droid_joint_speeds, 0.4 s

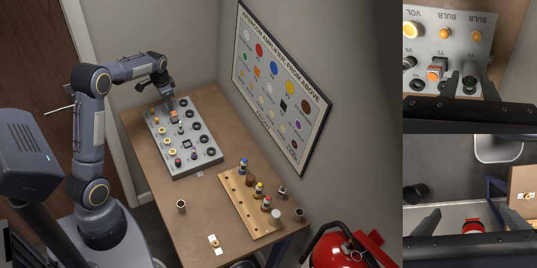R joints -19 -7 -18 107 -22 80 4, 330 -299 222, 0 0 -100, -3 100 0, 110. L joints 28 22 -12 83 -7 56 -36, 435 525 96, 14 1 -99, -3 100 0, 40. Torso joints 495. Camera 166 -464 1224, 23 56 -80, 92 -39 0

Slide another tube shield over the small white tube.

[0.00, 0.00, 0.00, 0.00, 0.00, 0.00, 0.00, 0.00, -0.16, -0.20, 0.00, 0.00, -0.09, 0.25, 0.15, 0.57, 0.000]
